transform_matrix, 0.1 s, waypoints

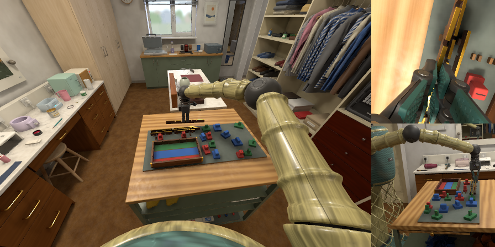R 919 80 111, 1 0 -100, -99 -16 -1, 4. Base. Camera 136 8 720, 77 7 -64, 9 -100 0
matrix: 0.163 -0.987 0.013 0.919 -0.987 -0.163 -0.001 0.080 0.003 -0.013 -1.000 0.111; gripper: 0.004
base: 0.000 0.000 0.000

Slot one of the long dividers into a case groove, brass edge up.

matrix: -0.182 -0.983 0.003 0.884 -0.983 0.182 0.003 0.087 -0.004 -0.002 -1.000 0.134; gripper: 0.000
base: 0.000 0.000 -0.001
